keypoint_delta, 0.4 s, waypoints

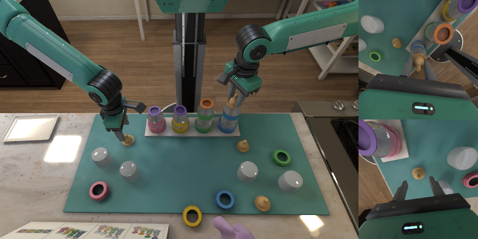R -209 583 393, 0 100 1, -2 1 -100, 60. L 175 496 451, -1 100 0, -49 -1 87, 31. Base. Camera 668, -2 80 60, 100 2 0

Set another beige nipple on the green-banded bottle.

R500500501498501499499501499 L500494500491500516509500483 B500500500
